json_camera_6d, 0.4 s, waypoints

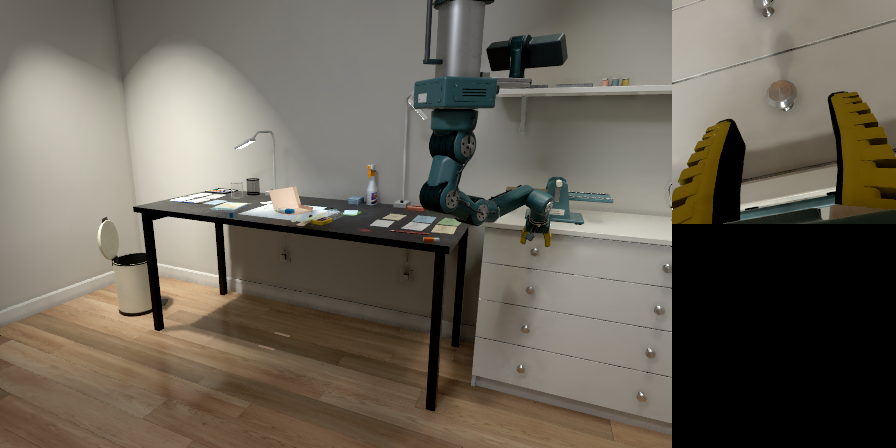R 773 70 1640, 27 63 73, -90 -11 42, 65. Base. Camera 1219, 0 -97 -24
{"arm": {"position": [0.773, 0.070, 1.640], "rotation": [-0.342, 0.770, -0.539, -0.902, -0.107, 0.419], "gripper": 0.065}, "base": [0.000, 0.000, 0.000]}

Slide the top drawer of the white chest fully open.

{"arm": {"position": [0.802, 0.118, 1.704], "rotation": [-0.342, 0.770, -0.539, -0.902, -0.107, 0.419], "gripper": 0.065}, "base": [0.000, 0.000, 0.000]}
